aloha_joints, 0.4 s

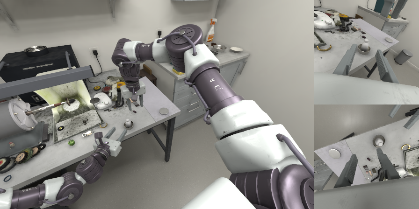R joints 108 19 -121 69 -73 25 142, 614 -197 152, 0 0 -100, 6 100 0, 54. L joints 68 23 -124 100 43 -31 -115, 573 -80 78, 70 -69 -19, -71 -71 0, 53. Torso joints 702. Camera 129 -43 620, 64 -38 -67, -51 -86 0
[1.190, 0.400, -2.166, 1.749, 0.743, -0.537, -2.008, 0.51, 1.892, 0.330, -2.110, 1.199, -1.270, 0.432, 2.481, 0.52, 0.702]

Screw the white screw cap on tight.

done
